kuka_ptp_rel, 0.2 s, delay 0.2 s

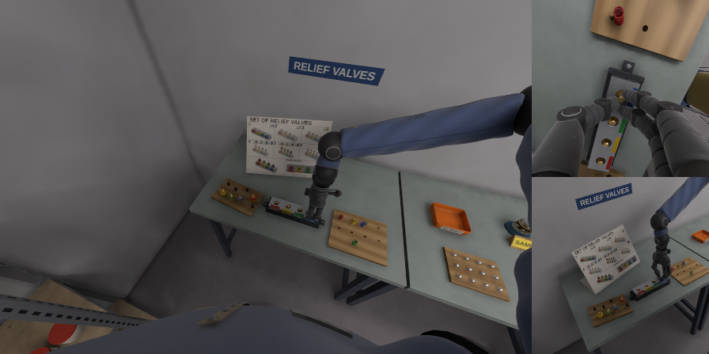R joints 91 34 -118 120 -65 -13 -6, 589 -142 70, 1 0 -100, -100 2 -1, 1, tips 0 -13 176, 15 13 178, -15 8 177. Torso joints 864. Base. Camera 134 3 825, 63 8 -77, 12 -99 0

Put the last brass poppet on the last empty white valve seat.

GRIP(6.5)
SET_thumb({thumb_x 0.0, thumb_y -2.6, thumb_z 0.3})
SET_index({index_x 0.0, index_y 4.3, index_z 0.1})
SET_middle({middle_x 0.0, middle_y 3.1, middle_z 0.0})
